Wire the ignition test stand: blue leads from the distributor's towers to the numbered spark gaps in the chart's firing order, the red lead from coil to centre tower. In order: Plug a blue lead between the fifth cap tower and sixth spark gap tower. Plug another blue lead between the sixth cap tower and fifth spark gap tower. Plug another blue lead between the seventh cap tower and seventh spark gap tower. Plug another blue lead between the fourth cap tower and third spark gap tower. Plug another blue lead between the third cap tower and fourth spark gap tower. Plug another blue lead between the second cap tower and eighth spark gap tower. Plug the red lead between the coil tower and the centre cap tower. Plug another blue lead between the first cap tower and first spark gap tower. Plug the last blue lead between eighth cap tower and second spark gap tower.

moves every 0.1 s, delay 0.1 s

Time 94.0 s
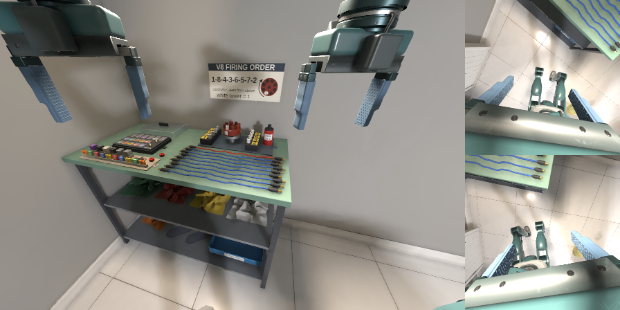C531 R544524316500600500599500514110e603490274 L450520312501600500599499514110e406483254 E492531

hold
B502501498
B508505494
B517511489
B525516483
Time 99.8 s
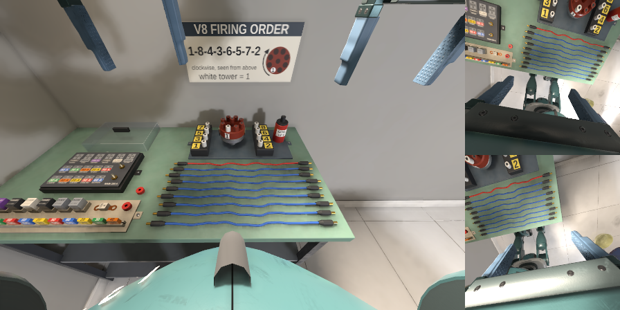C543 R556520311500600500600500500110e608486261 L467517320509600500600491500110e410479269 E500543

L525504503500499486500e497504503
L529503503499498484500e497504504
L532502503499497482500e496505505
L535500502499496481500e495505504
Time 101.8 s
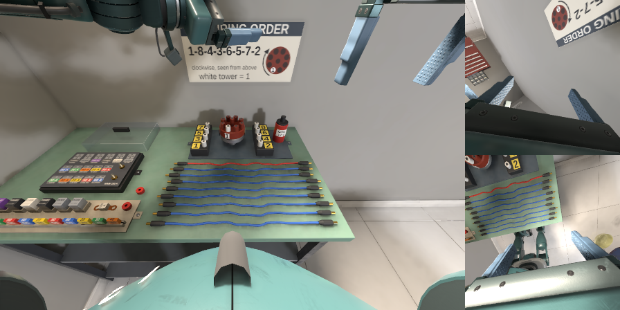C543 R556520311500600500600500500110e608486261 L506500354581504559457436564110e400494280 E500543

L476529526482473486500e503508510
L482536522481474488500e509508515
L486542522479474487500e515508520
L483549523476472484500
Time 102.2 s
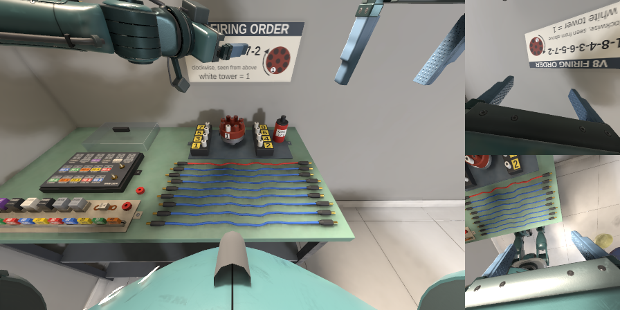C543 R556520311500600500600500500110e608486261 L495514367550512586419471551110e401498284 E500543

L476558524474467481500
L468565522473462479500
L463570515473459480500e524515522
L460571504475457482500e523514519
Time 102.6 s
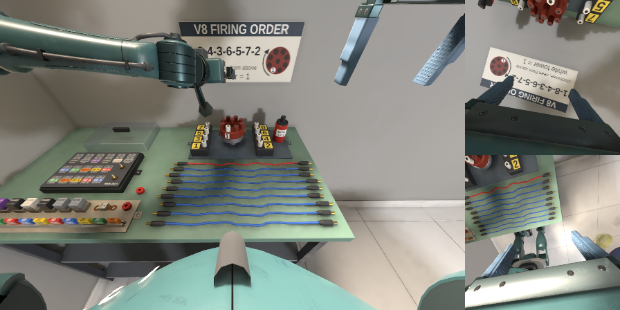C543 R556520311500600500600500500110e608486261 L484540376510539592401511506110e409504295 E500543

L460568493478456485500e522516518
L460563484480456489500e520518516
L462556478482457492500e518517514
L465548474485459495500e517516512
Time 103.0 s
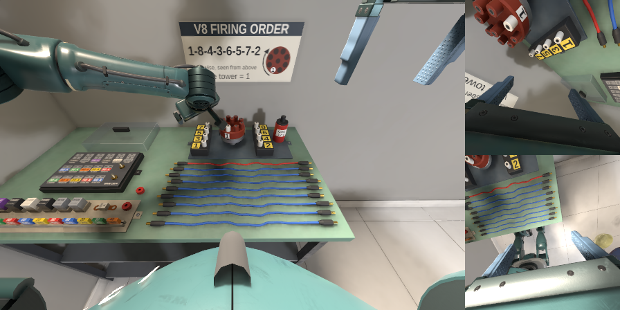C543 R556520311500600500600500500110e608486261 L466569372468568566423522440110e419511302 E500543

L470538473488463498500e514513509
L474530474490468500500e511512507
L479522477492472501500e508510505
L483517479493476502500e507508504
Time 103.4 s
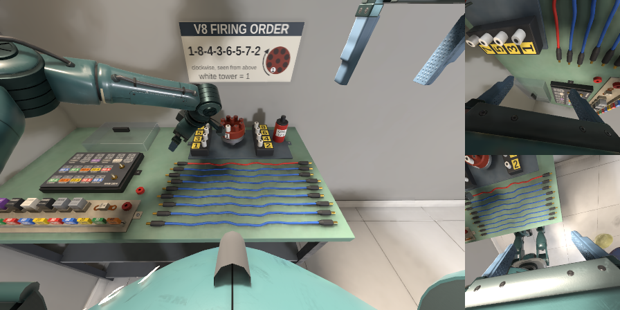C543 R556520311500600500600500500110e608486261 L454585360444577529465510407110e424517306 E500543

L486513482494480502500e506506503
L489510486496484501500e504506503
L493507489497488501500e503504502
L495504492497491501500
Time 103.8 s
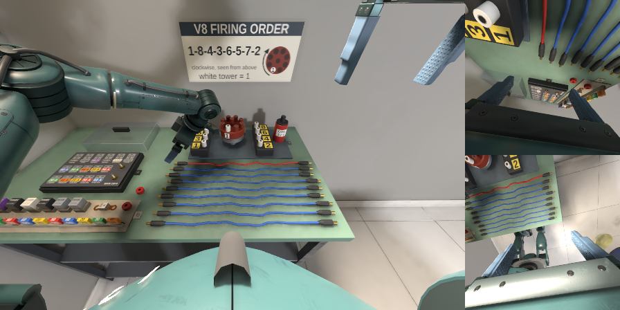C543 R556520311500600500600500500110e608486261 L448590353437577506493502400110e427520308 E500543

L497502495498494501500
L499502498
hold
L500500500
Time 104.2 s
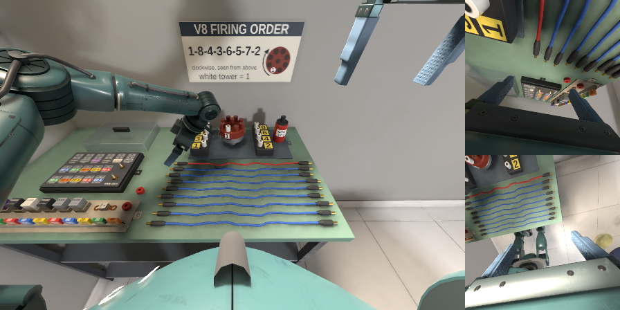C543 R556520311500600500600500500110e608486261 L447591351436577500500500400110e427522308 E500543

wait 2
R499500500
R496501500500500502500
R492502499499500505500
R487503499498500508500
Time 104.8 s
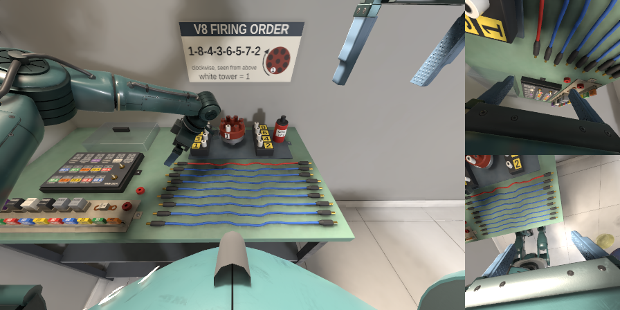C543 R555520311498600500600502500110e608486261 L447591351436577500500500400110e427522309 E500543

R481504498498500511500
R475504497497501514500e503504502
R471502496496501517500e503504502
R467500496495502520500e504507504
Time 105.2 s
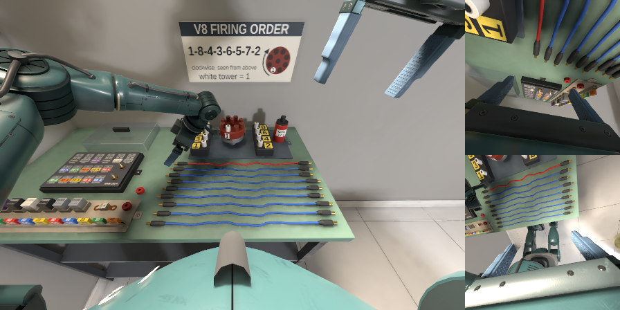C543 R548522310483599496599517499110e609488262 L447591351436577500500500400110e427522308 E500543

R463497495493504523500e506509505
R461492494491505525500e506510505
R459485494489507527500e507511506
R459479496487509529500e508513506
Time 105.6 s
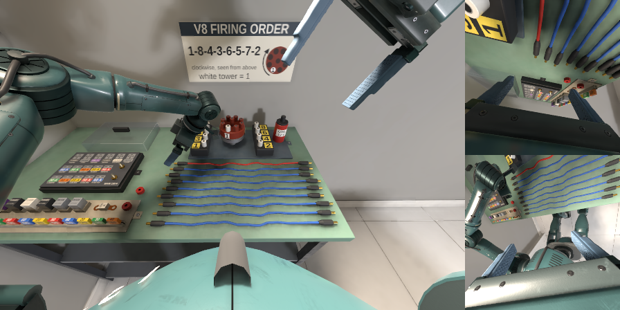C543 R530519308448584488585551489110e611491264 L447591351436577500500500400110e427521308 E500543

R461473498485511531500e509514505
R465466502482514532500e510516505 L500500500
R471460508478516532500e509516505
R478458516475518532500e509516504
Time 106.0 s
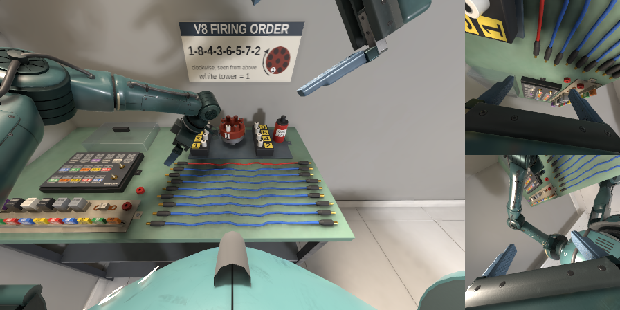C543 R514507308414548485550577460110e615497267 L447591351436577500500500400110e427522308 E500543

R487457524472520532500e510517504
R496460533469521531500e510518503
R505467542466522530500e509518503
R514478551462523527500e508518503
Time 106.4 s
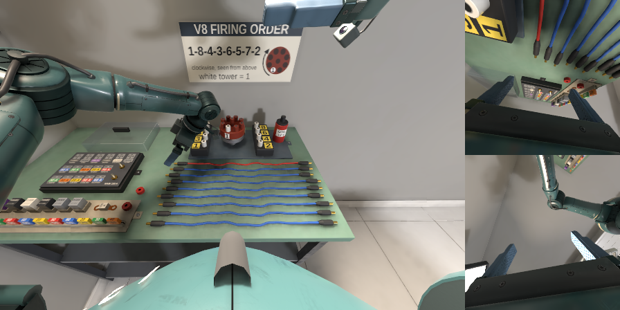C543 R509491318400506499504566425110e618503269 L447591351436577500500500400110e427522309 E500543

R521491557459524525500e508517502
R526507559457524522500e507516502
R529525559456524519500e506515503
R531541557455524517500
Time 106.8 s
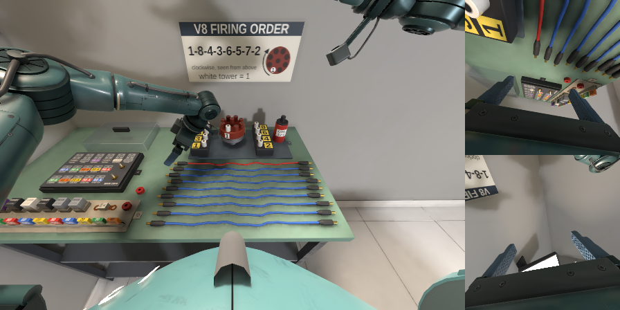C543 R519488345413481545455497411110e621510270 L447591351436577500500500400110e427522308 E500543

R530556552453524513500
R529568544453524510500e498506507
R527575535455524507500e496507511
R527582527456524504500e493506515
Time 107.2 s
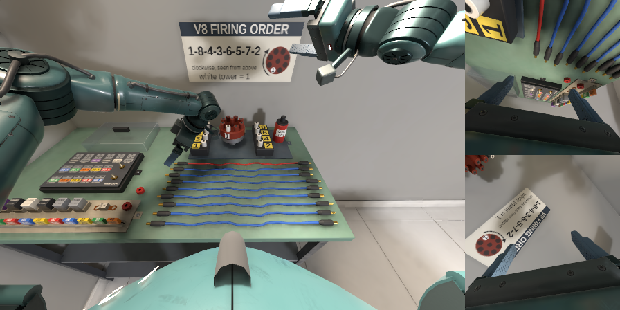C543 R531514365437510577436437456110e622515272 L447591351436577500500500400110e427521309 E500543

R526584518458525500500e489502518
R526582509461526497500e486498519
R527576502465527494500
R529568496469528492500
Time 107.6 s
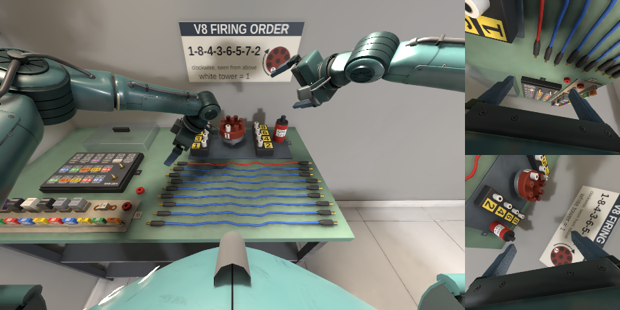C543 R543549372467558574433430524110e618516279 L447591351436577500500500400110e427522308 E500543

R530560491472528490500
R530551487475527488500
R528541484479526486500
R527532483483525485500
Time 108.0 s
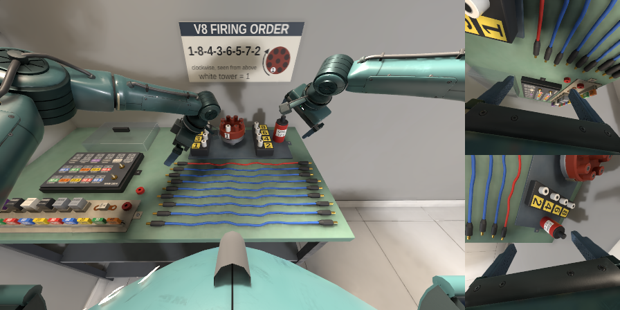C543 R554572369499584554443455569110e609515289 L447591351436577500500500400110e427522308 E500543

R525523483487523484500
R523517483489521485500
R520511483491519485500
R517507484493517486500
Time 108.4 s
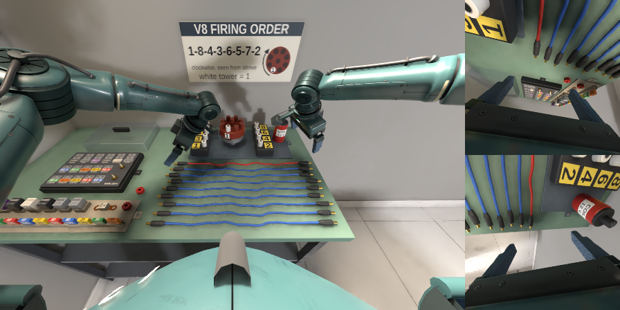C543 R566584360537589526468486594110e600515296 L447591351436577500500500400110e427522308 E500543

R513503486495515487500
R510501488496512488500e487505509
R508500490497510490500
R507499492498508492500
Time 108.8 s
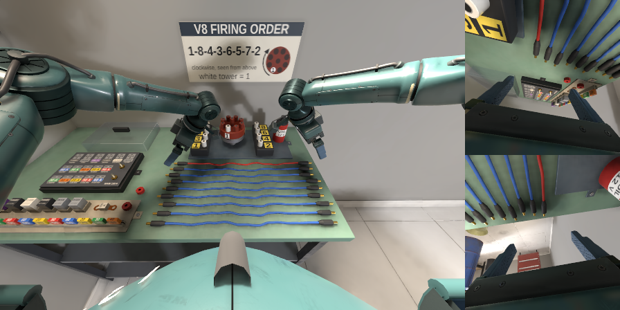C543 R571585354557581510487497599110e593516301 L447591351436577500500500400110e427521308 E500543

R505499494498506494500
R503499496499504496500
hold
hold
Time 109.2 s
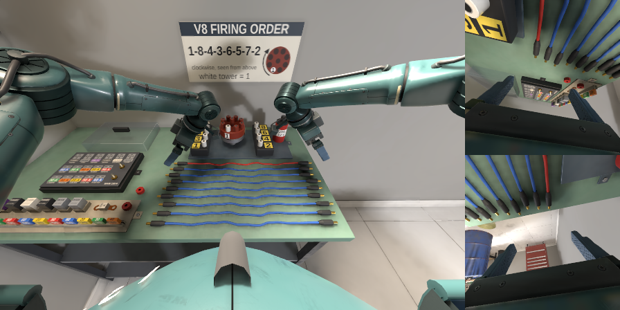C543 R573585352564577503495500600110e590517302 L447591351436577500500500400110e427521308 E500543

hold
R499503499500503500460 L499502500500500500460
R499507498500506500460 L499505500500500500460
R499511497500509500460 L498508500500500500460
R498514496500512500460 L498510500500500500460
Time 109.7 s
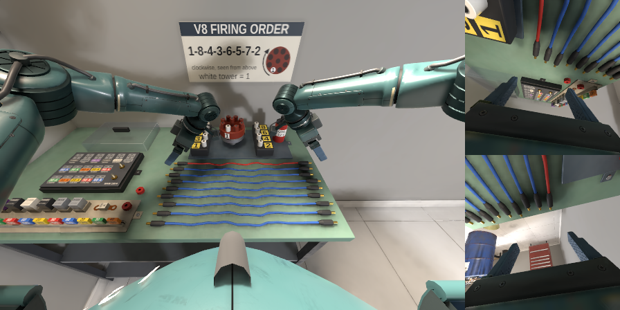C543 R572586351564577500500500600097e589518303 L447592351436577500500500400097e427522309 E500543

R498517495500515500460 L498512499500500500460
R498519495500517500460 L498513499500500500460
R498520495500517499460 L498513499500500500460
R498520495500517500460 L498513500500500500460
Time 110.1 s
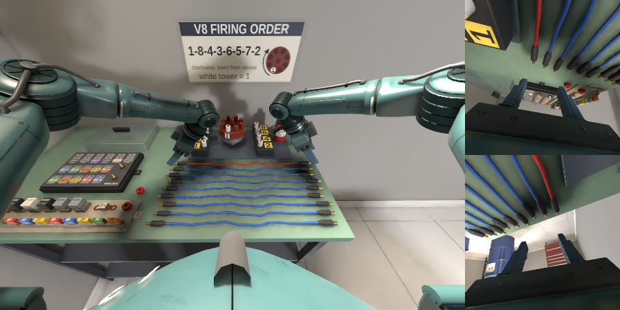C543 R572594349562577484524500597056e586523306 L446597351436577500500500400056e427525309 E500543

R498518496500515500467 L499512500500500500467
R499515498500513500500 L500510500
R500511499500510500500 L500508500
R500508499500507500500 L499506500
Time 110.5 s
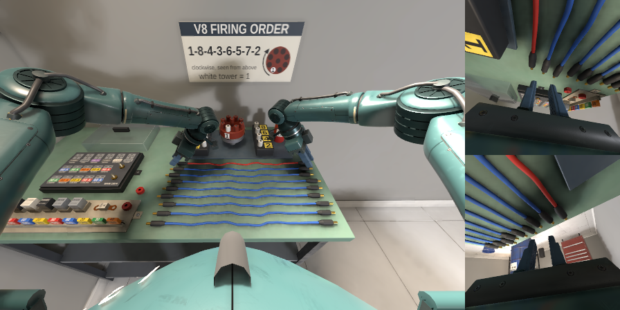C543 R571602348558576471545500589020e582531308 L446602351436577500500500400020e427528310 E500543

R500505500500504500500 L500503500
R500503500500502500500 L500502500
Le502497500
hold
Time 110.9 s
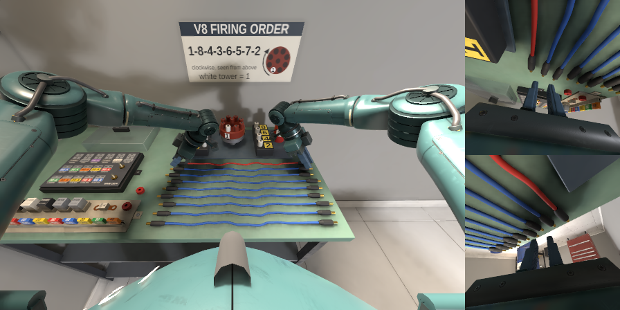C543 R571604347556576468550500587019e582533309 L446604351436577500500500400019e427529310 E500543

hold
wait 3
L501500499
hold
hold
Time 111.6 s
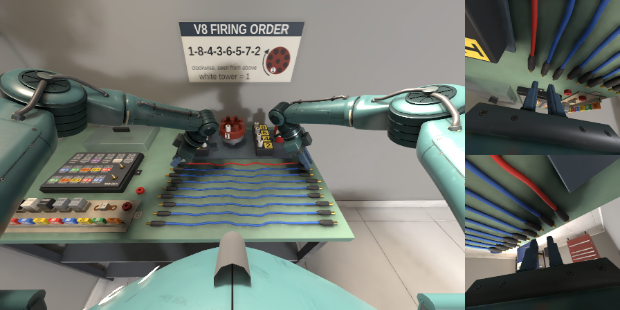C543 R571604347556576468550500587019e582533309 L446604351436577500500500400019e428528310 E500543

hold
R500500501500498500503
R500500502500494500500e499496500
R500499504500491500500
R500498505500488500500
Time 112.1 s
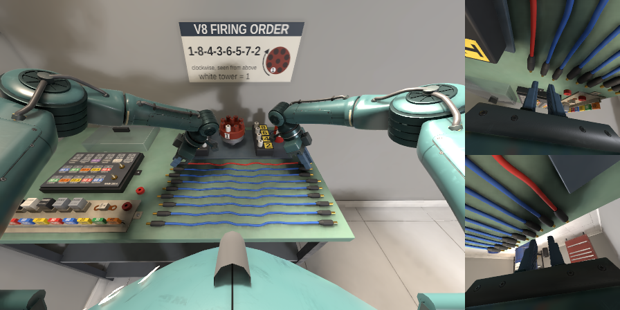C543 R571604348557576470546500589022e581532309 L446604351436577500500500400019e428528310 E500543

R501498506500485500500
R502499506500484500500 L500500501
R501500506500484500500
R501500506500483501500e505491497 L501500500
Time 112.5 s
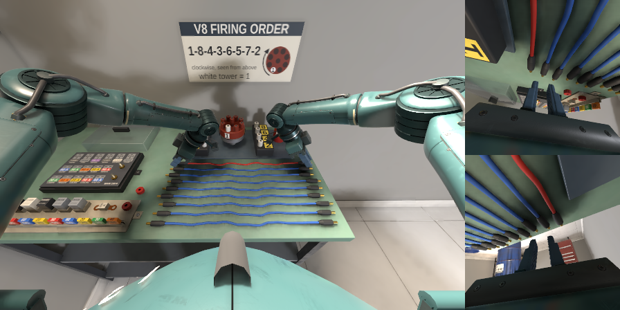C543 R572603350562576483527500596022e583530308 L446604351436577500500500400019e428528310 E500543

R501500506500485501500 L501500500
R501500505500488500500
R500501503500491500500
R500502502500493500500
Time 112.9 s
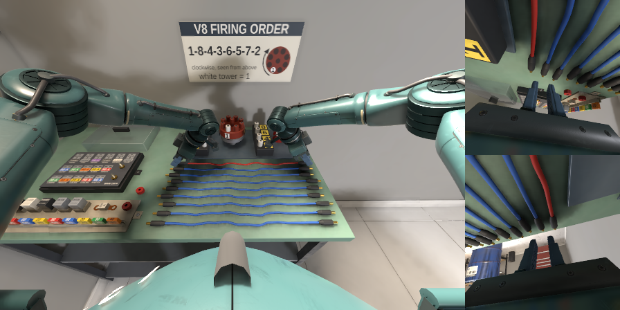C543 R572603353564577497505500600022e584527307 L446604351436577500500500400019e428528310 E500543

R500502501500495500500
hold
R500501500500499500500
hold
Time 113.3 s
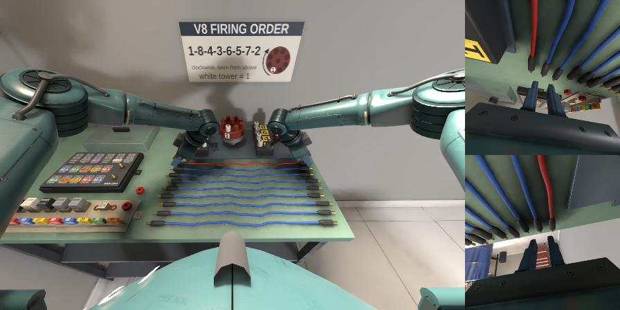C543 R572603353564577502497500600022e585527307 L446604351436577500500500400019e428528310 E500543

hold
hold
R500507499500501500500 L501507500
R499513498500502500500 L501514500
R499517499500502500500 L500517500
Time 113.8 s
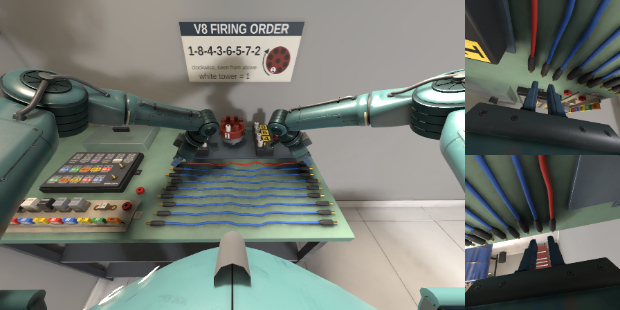C543 R572604353564577502497500600022e585528307 L446604351436577500500500400019e428529310 E500543

R500516500 L500516500
R500514500 L500514500
R500511500 L500511500
R500507500 L500507500
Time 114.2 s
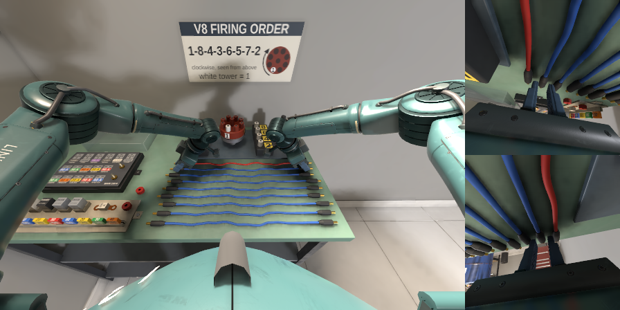C543 R572611353564577501499500600022e584532308 L446611351436577500500500400019e430533311 E500543

R500504500 L500503500
L500501500
hold
R500501500500500500478 L500500500500500500481
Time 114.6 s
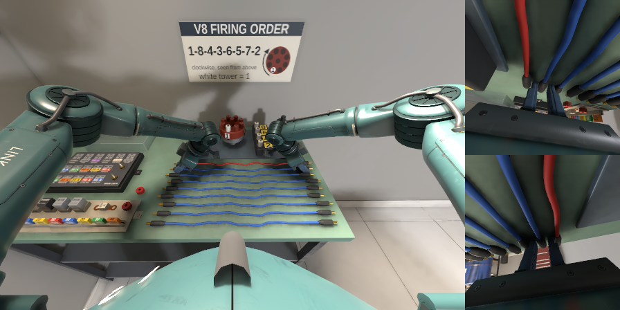C543 R572614353564576501499500600022e584533308 L446614351436577500500500400019e430535311 E500543

hold
L500500500
hold
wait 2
R501494500500501502500 L500494501501499499500
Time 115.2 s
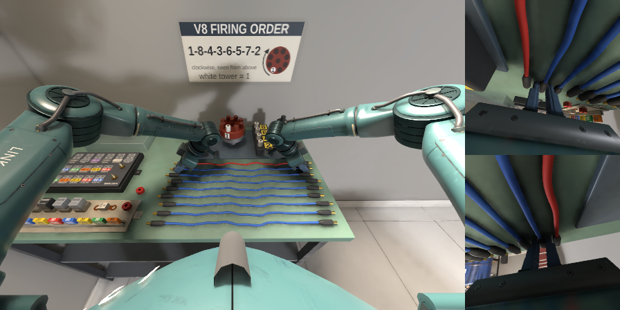C543 R572614353564576501499500600014e584533308 L446614351436577500500500400014e430535311 E500543

R501488501501502503500 L500487503502498497500
R500484503503505506500e508489496 L501484503503495494500
R499485504504507509500e511488494 L501485503504492491500
R500484505505509511500 L502485504505491489500
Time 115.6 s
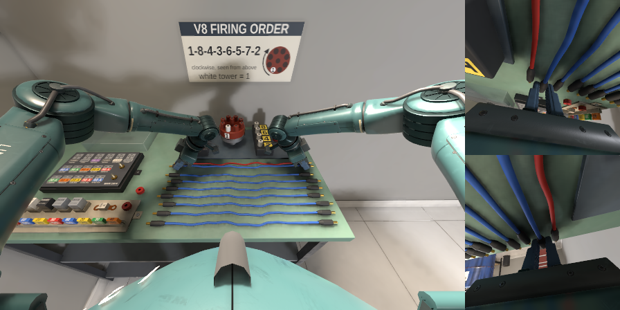C543 R572609354561580500503498600014e586530307 L447609352439580500504503400014e427532310 E500543

R500483505506511513500 L503482506505490487500e484487494
R499482506506511514500 L504482506506489486500
R499483507506511514500 L504483506506489486500
R498484507506511513500 L504484506506490486500
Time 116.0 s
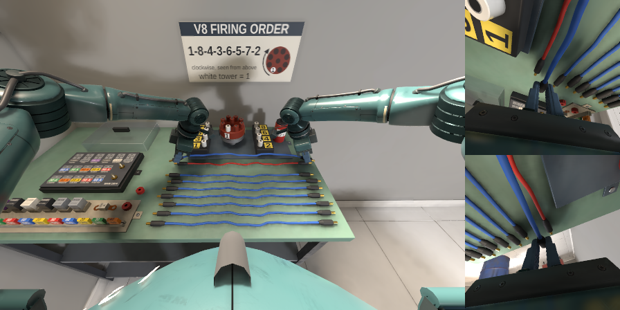C543 R572603356547588499517492598014e593527303 L447603354453588499517508402014e420527308 E500543

R498484507506511513500 L505484507506489486500
R497484506506511514500 L506484506506489486500
R497485504506511514500 L506485505506489487500
R497486502506511513500 L506485503506489487500
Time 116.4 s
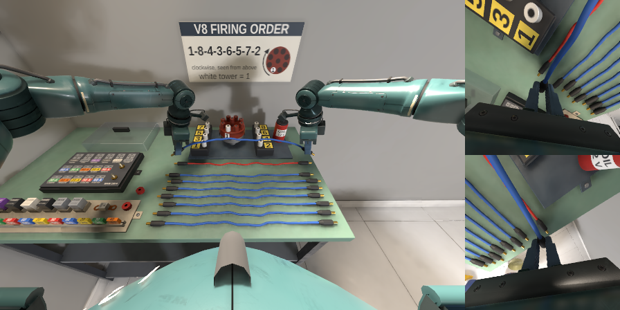C543 R571595359525597502537489592014e600525299 L450595357475597502537512408014e412525304 E500543

R497486501506511513500 L506486501506490486500
R496486501506511514500 L507486501506490486500
R496487500506511514500e517498485 L508487500506489486500
R496488500506511513500 L508487500506489486500
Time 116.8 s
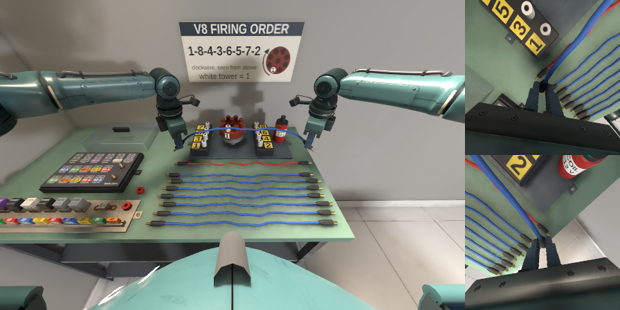C543 R569589360506599508554490584014e608525293 L453589358494599508554510416014e404524300 E500543

R495488500506511513500 L508488500506489486500
R494488500506512514500 L509489500506489487500
R495488500506512514500 L509489500506489487500e486500489
R495489500507511514500 L510489500506489486500e486499488
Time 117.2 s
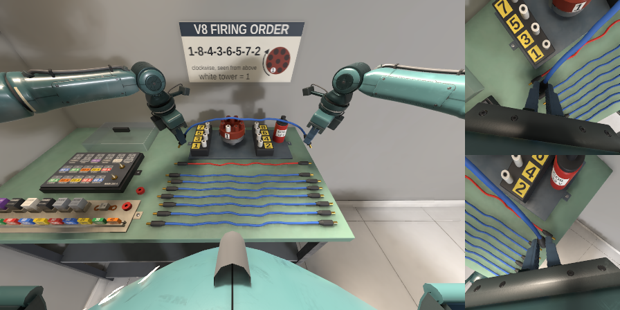C543 R567584360488598518569495572014e615526287 L456584358512598518569505428014e397525295 E500543

R493490500507511514500 L511489500506490486500
R491492501506511514500 L513488502506490486500
R488494503506511513500 L515487505506489486500
R484496505506511513500 L520487508506489486500
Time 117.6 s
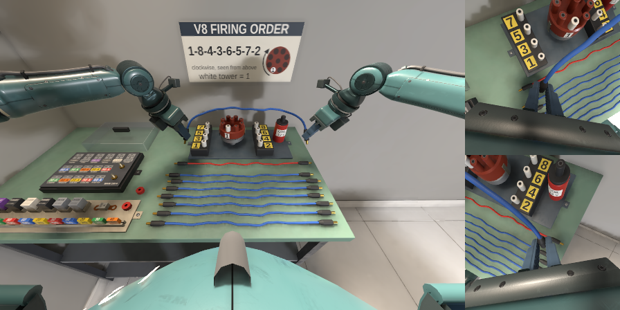C543 R564579360473591531580504559014e621528280 L461579358527591530580496440014e392525290 E500543

R479498509506510513500 L526485512506490487500
R474500515504507510500e492499511 L532482519504493491500
R471502520502504505500 L535481526502496495500
R470500526 L537482531
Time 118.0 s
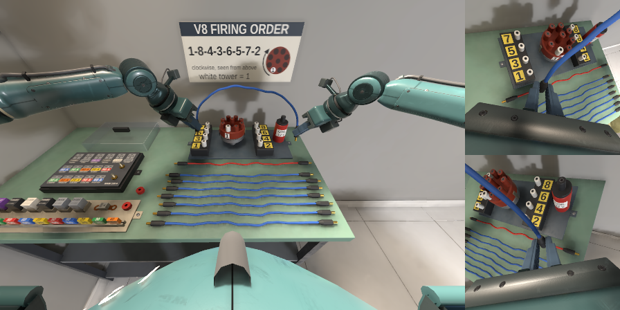C543 R555578364463583542586515548014e621529281 L472572364537583542586486451014e394526293 E500543

R471499530501500500500 L536485534501500499500e542492525
R472497535505500500500 L536487537505500500500
R473497539509500500500 L534491540510500500500
R473499542513500500500 L533497543514500500500
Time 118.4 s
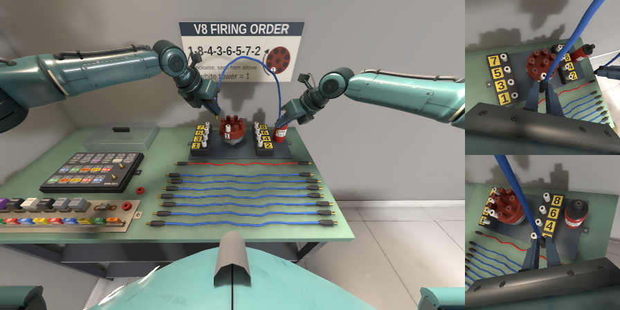C543 R542578377462581545587514548014e609528292 L488565378538581545586486452014e411523303 E500543

R474502543516500500500e473504520 L530502544516500500500
R479507536516500500500 L524508537515500500500
R485511527513500500500 L516512527514500499500
R491514518509500500500 L509514517510500500500
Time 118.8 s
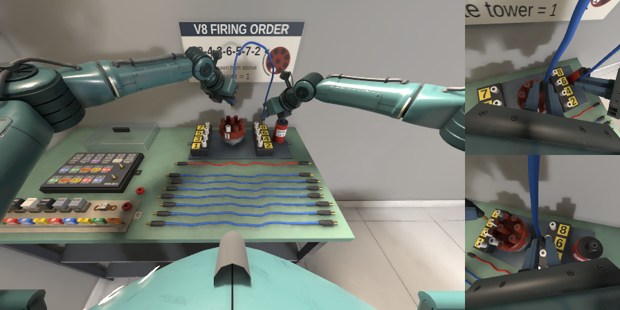C543 R532579394462570560587504550014e598531301 L501566396538570560586496450014e427527309 E500543

R495514511505500500500 L505514511505500500500
R497511505 L503511506
R499507502 L501508503
R500504501 L500505501
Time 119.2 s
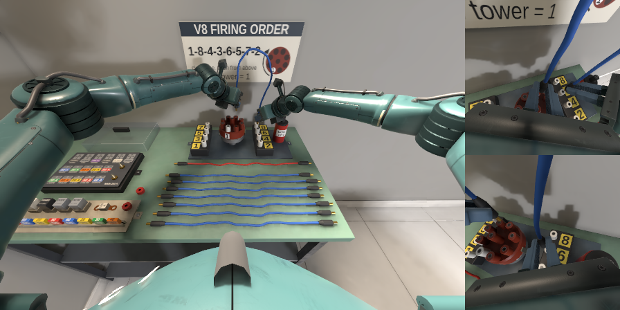C543 R528585399462565566587500550014e594535304 L504572401539564566586500450014e431531311 E500543

R500504501 L500503500
R500503500 L500503499e501496500
R500502500 Le500498500
L501500500
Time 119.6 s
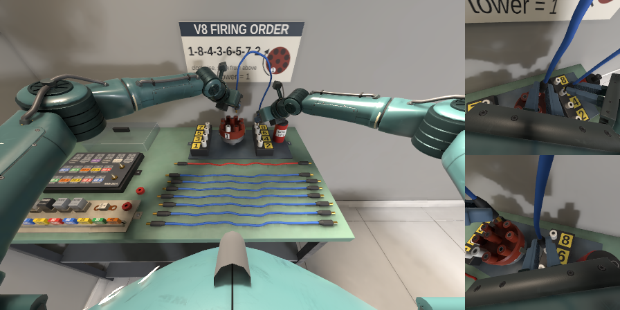C543 R528587400462564566587500550014e594536304 L504573402539564566586500450014e431531311 E500543

L500501500
hold
hold
hold
R502503499 L499504503
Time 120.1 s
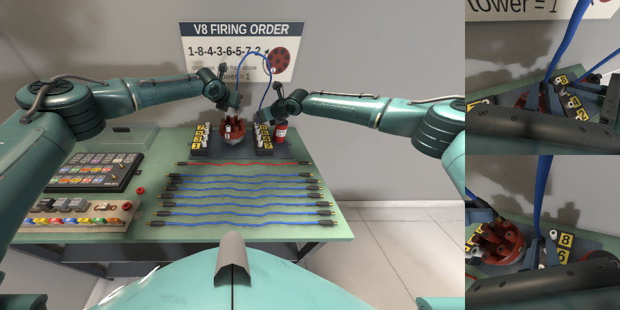C543 R529587400462565566587500550014e594536304 L504574402539564566586500450014e431532311 E500543

R504505499 L498507505501500501500
R504506499 L499509503
R502505500 L499508501
R500504500 L499507500
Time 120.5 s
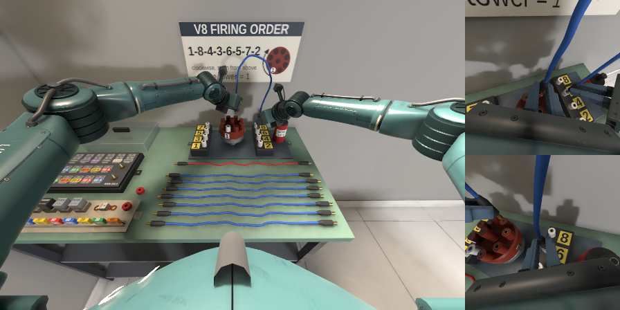C543 R530589399462565566587500550014e594537304 L503577403538564567586501450014e432533311 E500543

R500504500501500500500 L500506500
R500506500 L500506500
R500508500 L500506500
R500510500499500500500 L499510500499500500500
